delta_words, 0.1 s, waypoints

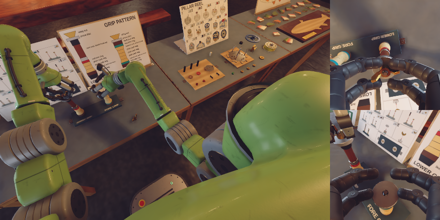R -331 508 455, -86 50 14, 16 -1 99, 15, tips 18 -16 129, 18 15 127, -18 27 130, -18 -27 130. L -444 484 376, -1 100 0, -96 -1 -28, 8, tips 18 12 131, 18 -11 130, -18 -12 130, -18 12 131. Base. Camera 1460, 0 85 53, 100 0 0

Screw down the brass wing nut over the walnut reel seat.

R down 11 tipaway 0 open 1t500499500i500501500m500491497r500509497 L up 1 cw 31 open 1t501500500i500500500m500501500r500500500 B501500500
